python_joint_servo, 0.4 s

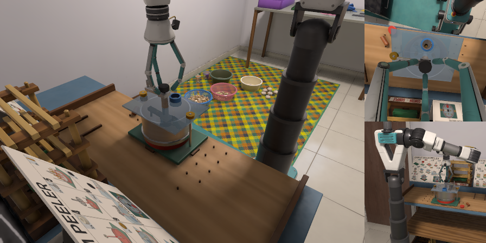R joints 40 65 -58 129 66 -90 -10, 422 -292 221, 0 1 -100, 37 93 1, 43, tips 0 -28 200, 24 14 200, -24 14 200. Torso joints 538. Base. Camera 866 172 567, -60 -53 -60, -65 76 -2
arm.servo_j([0.701, 1.142, -1.013, 2.259, 1.159, -1.580, -0.171])
arm.gripper.move(0.043)
arm.move_thumb(0.000, -0.028, 0.200)
arm.move_index(0.024, 0.014, 0.200)
arm.move_middle(-0.024, 0.014, 0.200)
torso.move(0.538)
base.move(0.000, 0.000, 0.000)

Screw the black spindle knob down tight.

arm.servo_j([0.767, 1.159, -1.093, 2.264, 1.162, -1.552, -1.261])
arm.move_index(0.023, 0.014, 0.200)
arm.move_middle(-0.025, 0.014, 0.200)
